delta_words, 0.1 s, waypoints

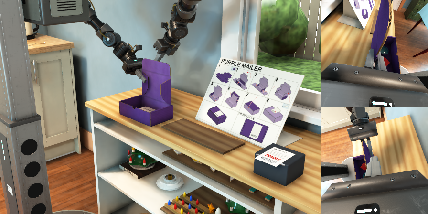R -17 381 1698, -43 76 49, 75 0 66, 0. L -77 483 1720, 56 53 -64, -75 -1 -66, 7. Base. Camera 634, 0 34 94, 100 1 0

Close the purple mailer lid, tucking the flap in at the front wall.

R left 30 away 21 tipright 1 L right 0 tipaway 0 close 2 B500500501
